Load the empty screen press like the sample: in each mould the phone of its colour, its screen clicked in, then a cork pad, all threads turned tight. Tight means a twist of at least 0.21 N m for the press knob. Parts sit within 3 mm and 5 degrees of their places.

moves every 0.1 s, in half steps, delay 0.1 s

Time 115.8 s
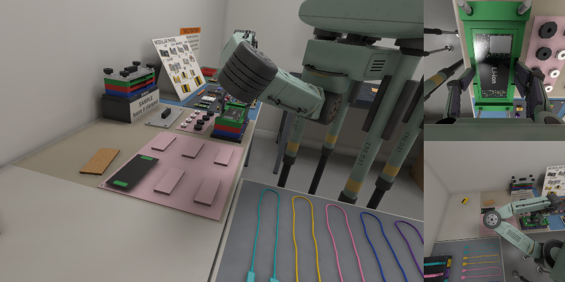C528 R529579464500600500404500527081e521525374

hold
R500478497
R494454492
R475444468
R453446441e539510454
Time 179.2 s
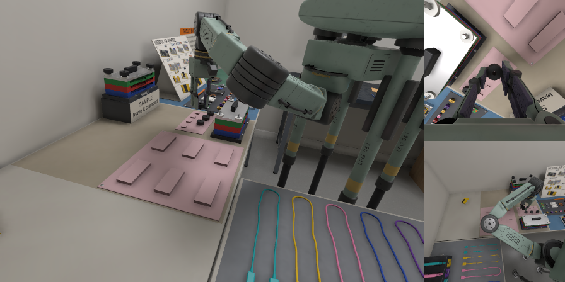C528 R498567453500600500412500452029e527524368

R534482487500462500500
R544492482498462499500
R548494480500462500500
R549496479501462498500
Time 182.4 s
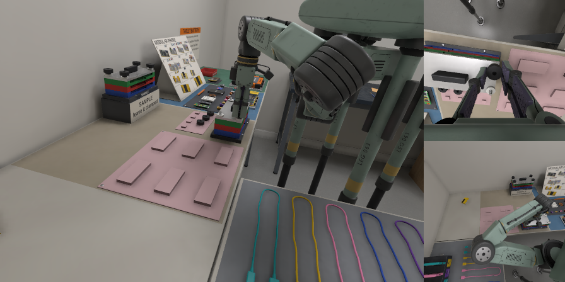C528 R531569439499600500475500403029e551521352

R500504500498608499500e455552501
R500504500500608500500e475530505
R500504500500612500500e494510500
R500504500500610500500e499502502
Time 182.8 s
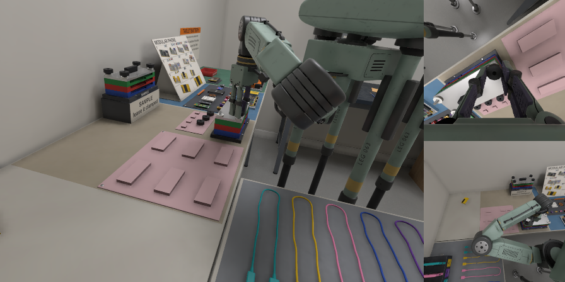C528 R531569439500600500414500448029e545528352

R500504500500612500500e500500500
R500504500500612500500e497504500
R500504500500612500500e502498501
R500504500500612500500e499502502
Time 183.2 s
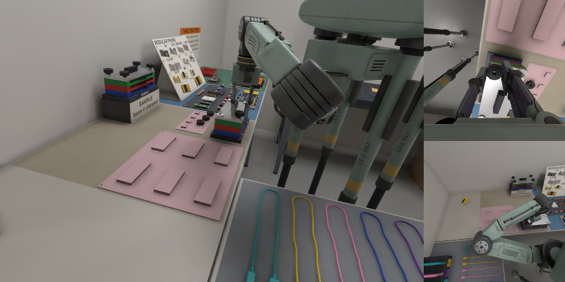C528 R531569439500600500403500525029e545528352

R500504500500612500500e500500500
R500504500500608500500e499502502
R500504500500612500500e500500500
R499504502500612500500e497504500
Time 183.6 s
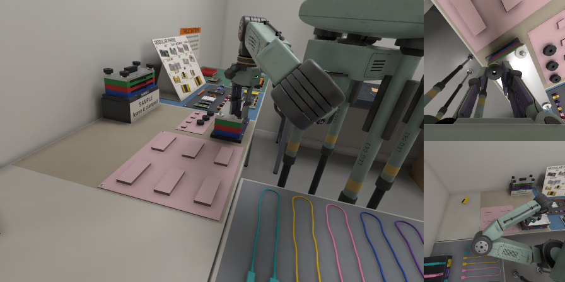C528 R531569439500600500451500587029e545529352

R499504502500610500500e500498500
R499504502500612500500e497504500
R500504500500610500500e500500500
R500504500500610500500e500502500
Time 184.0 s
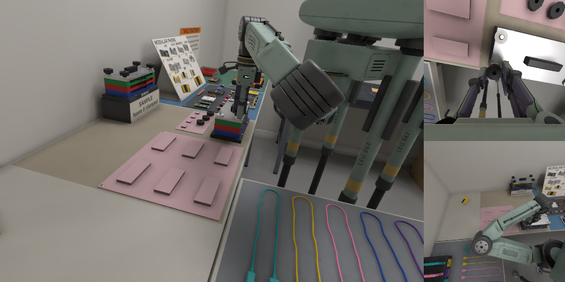C528 R531569439500600500527500596029e545529352

R502504501500612500500e500500500
R502504501500604500500e485520503
R502504501500568500500
hold
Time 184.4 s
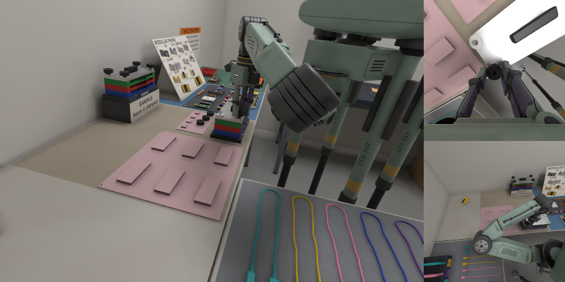C528 R531569439500600500581500558029e543532353

R502504501500506500500
hold
hold
R502504501500456500510e527466496
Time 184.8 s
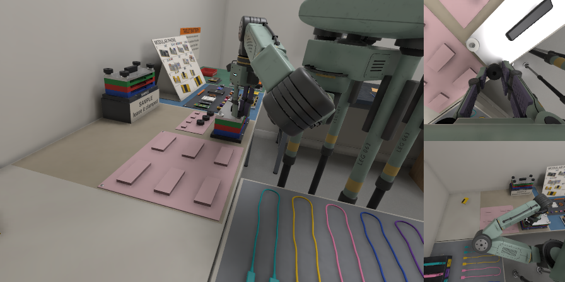C528 R531569439500600500583500556029e542532353

R502502501500410500509
R500502503500390500500e562422498
R499498502500390500500e550438500
R498498499500388500500e523474501
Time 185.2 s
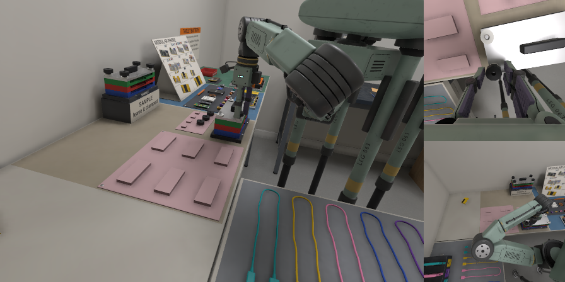C528 R531569439500600499526500597038e553519353

R498498499502386501500e510492501
R500500500502390501500e504498501
R500498500500388500500e496504499
R500500500500388500500e497502500
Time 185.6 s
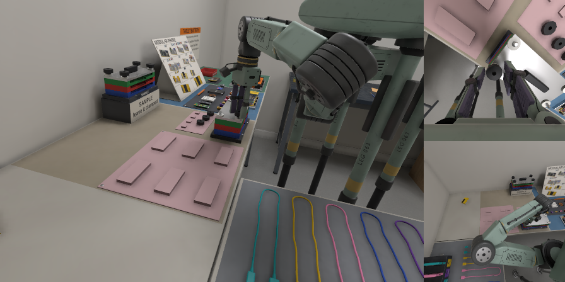C528 R531569439500600500446500584038e554518352

R500500500500390500500e500500500
R500500500500388500500e499502502
R500498500500388500500e500500500
R500500500500390500500e500500500
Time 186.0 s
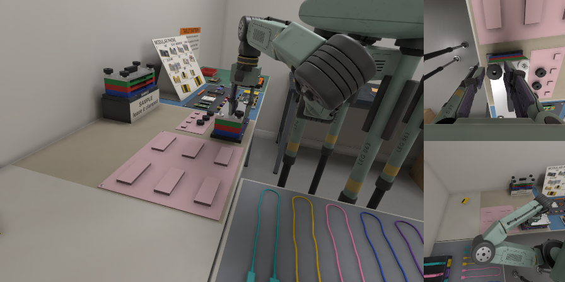C528 R531569439500600500402500520038e554518352

R500500500500388500500e496504499
R500500500500388500500e500498500
R500500500500390500500e502496501
R500500500500386500500e504496501
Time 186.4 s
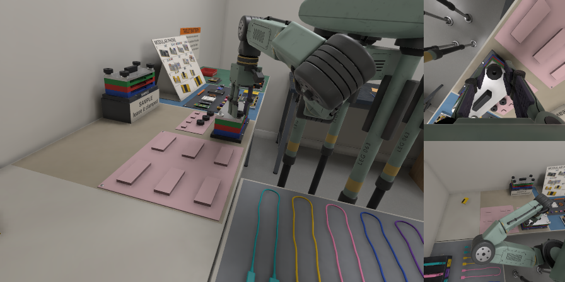C528 R531569439500600500418500442038e554518352

R500500500500388500500e503498500
R500500500500388500500e498502499
R500500500500386500500e493508496
R500502500500388500500e498502499
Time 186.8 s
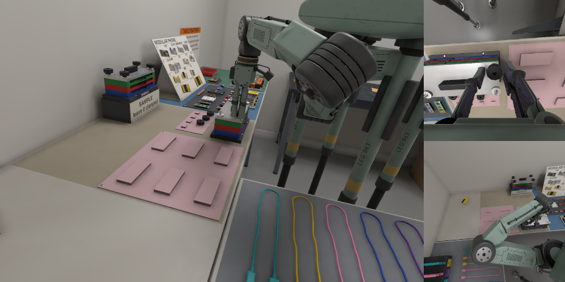C528 R531569439500600500486500401038e553518352

R500500500500388500500e498502499
R500500500500388500500e506494500
R500500500500390500500e504496498
R500500500500390500500e506494500
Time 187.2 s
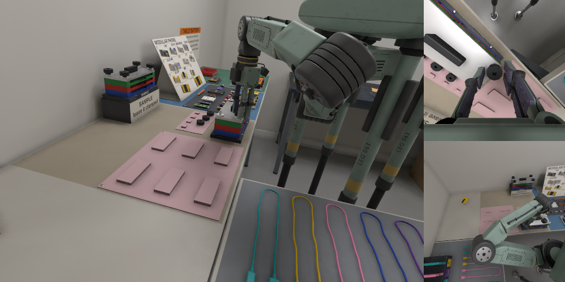C528 R531569439500600500563500422038e554517353

R500500500502390501500e510490501
R500500500500386500500e524474502
R500500500500398500488
R500500500500448500500
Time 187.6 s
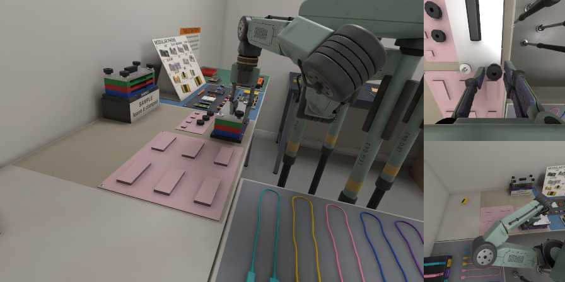C528 R531569439500600500599500489038e559512354

R500500500502504501500
R500500500501560498500
R500500500500592500500
R500500500500608500500
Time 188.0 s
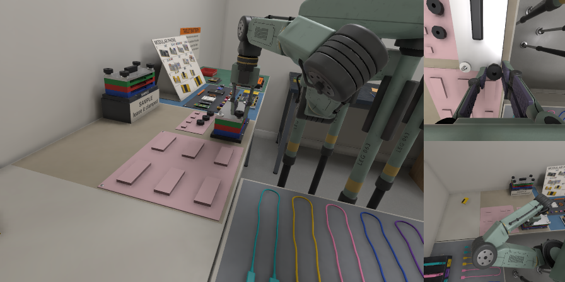C528 R531569439500600500591500459030e554518352

R500500500500608500500
R500500500500608500500e462546502
R500500500500610500500e489512501
R500500500500610500500e500500500
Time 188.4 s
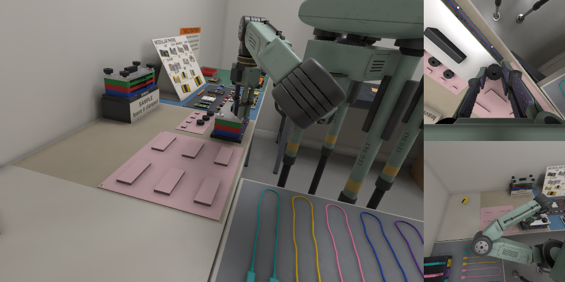C528 R531569439500600500535500406030e545528352

R500500500500610500500e494508500
R500500500500610500500e497504500
R500500500500610500500e499500502
R500500500500610500500e500498503
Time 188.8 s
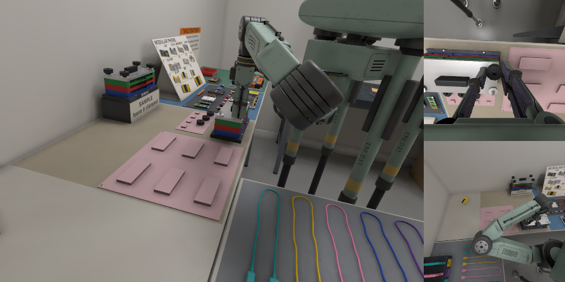C528 R531569439500600500458500409030e545529352

R500500500500612500500e503496500
R500500500500610500500e502498501
R500500500500610500500e504494501
R500500500500610500500e498504499
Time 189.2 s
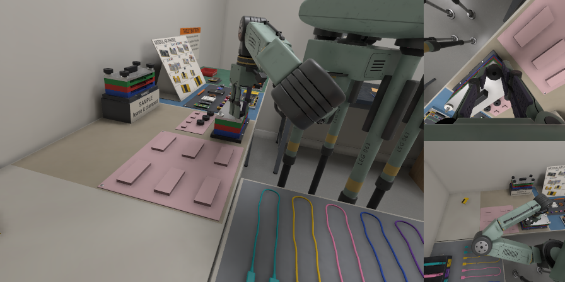C528 R531569439500600500406500467030e545528352

R500500500500610500500e500500500
R500500500500610500500e499500502
R500500500500608500500e500500500
R500500500500610500500e497504500
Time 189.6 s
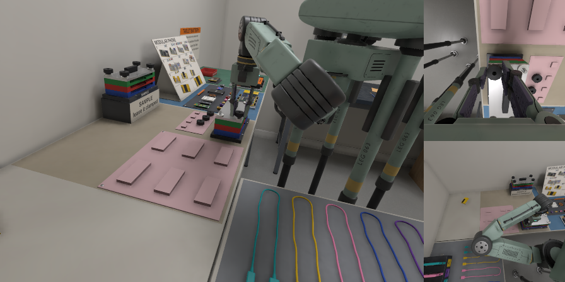C528 R531569439500600500411500545030e545528352

R502500501500608500500e503496500
R502500501500608500500e497502500
R502500501500612500500e499500502
R500500500500612500500e499502502
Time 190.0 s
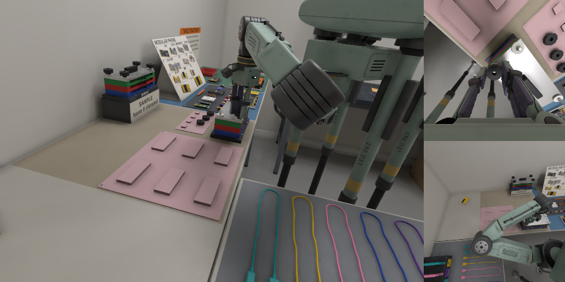C528 R531569439500600500470500595029e545529352

R500500500500608500500e499502502
R500500500500608500500e504494501
R500500500500610500500e502496501
R500500500500608500500e486516504
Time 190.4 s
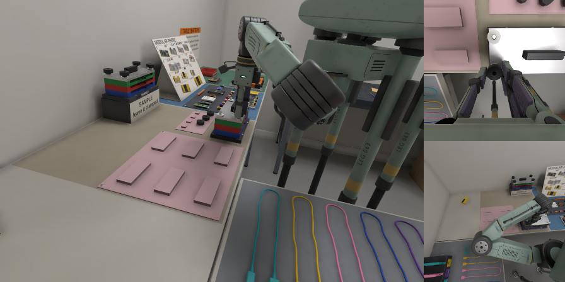C528 R531569439500600500546500589029e545528352

R500500500500602500500e468540507
R500500500500566500500
R500500500500526500500
hold
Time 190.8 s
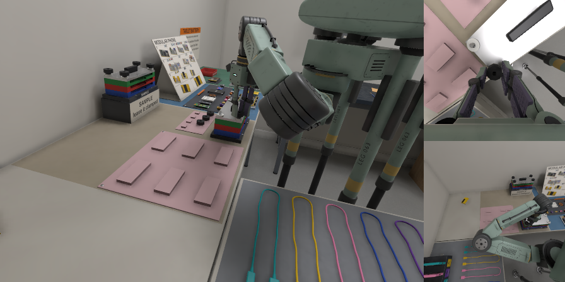C528 R531569439500600500583500556029e540535353

hold
R500500500500454500510e525466495
R500500500500408500508
R500500500500388500500e562422495
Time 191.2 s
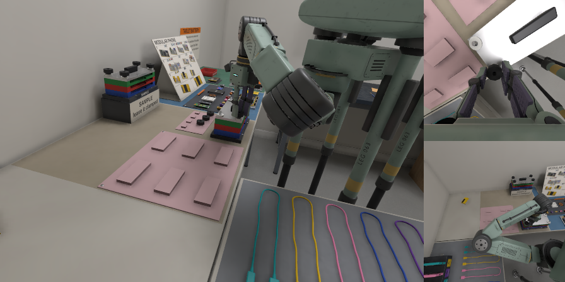C528 R531569439500600500561500579033e545528352

R500500500500390500500
R500500500500388500500e543450502
R500500500500388500500e516482500
R500500500500388500500e504494501
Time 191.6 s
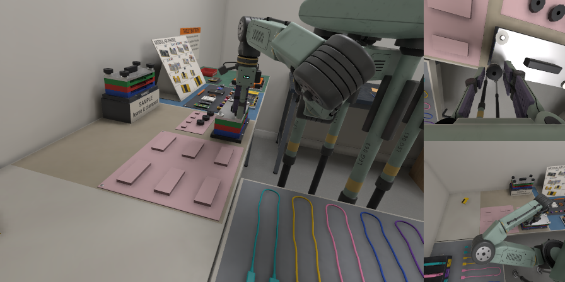C528 R531569439500600500484500599038e554518352

R500500500500390500500e498502499
R500500500500388500500e496508499
R500500500500388500500e501500498
R500500500500388500500e503498500
